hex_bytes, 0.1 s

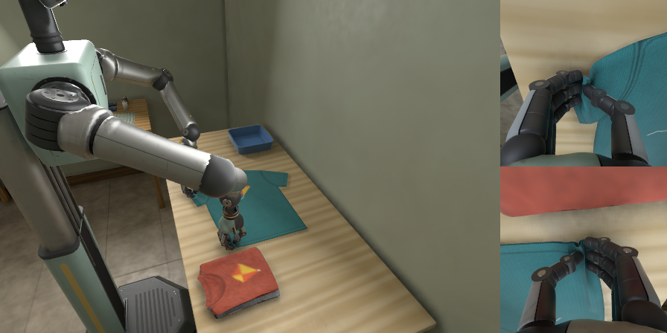R -66 880 753, 1 100 0, -94 1 -34, 3, tips 0 -9 142, 23 10 144, 0 11 145, -23 10 144. L -267 880 1056, 1 100 0, 94 -1 35, 1, tips 0 8 142, 23 -11 145, 0 -11 145, -23 -9 144. Base. Camera 897, 0 57 82, 100 0 0

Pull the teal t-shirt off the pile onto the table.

8017FC7FC800800800EDE8007E980080081480680081280B80081580E7FD802808800800800F098008188068007F18048007F08078007ED801800800800
